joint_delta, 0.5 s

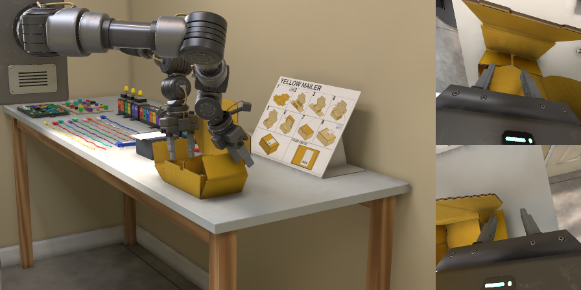R joints 91 37 -120 107 -40 -34 -41, 594 -235 113, 54 11 -83, 18 -98 0, 50. L joints 81 8 -101 87 -66 -8 87, 503 14 77, 3 -18 -98, 99 17 0, 55. Torso joints 845. Base. Camera -184 -1917 595, 37 90 -23, 92 -38 1

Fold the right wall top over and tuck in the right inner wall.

R458401497472484450572496 L493498494491507490494499 T499 B500500500
